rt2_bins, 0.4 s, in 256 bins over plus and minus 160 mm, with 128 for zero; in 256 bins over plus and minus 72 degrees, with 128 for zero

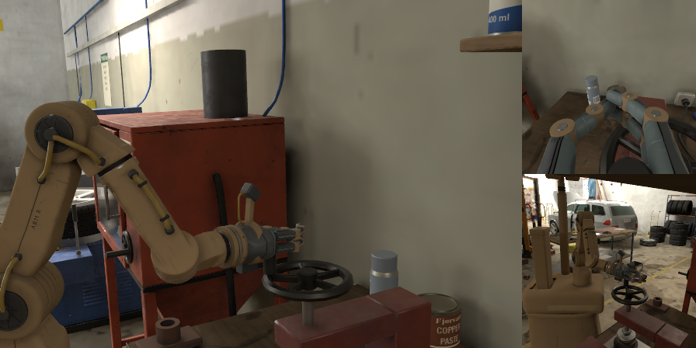R 324 -306 367, 87 -49 -9, -49 -87 0, 0, tips 0 -1 119, 10 4 122, -10 4 122. Camera -434 -504 611, 93 31 -18, 31 -95 -3

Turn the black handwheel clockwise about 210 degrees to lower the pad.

0 160 112 126 128 128 128 255 128 128 128 128 128 128 128 128 128
